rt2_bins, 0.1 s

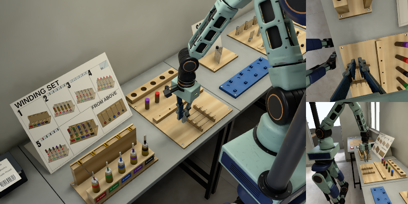R 392 76 82, 0 0 -100, 97 24 0, 12. Base. Camera -303 677 1049, 60 -39 -70, -54 -84 1

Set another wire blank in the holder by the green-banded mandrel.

0 132 123 122 128 128 126 233 128 128 128
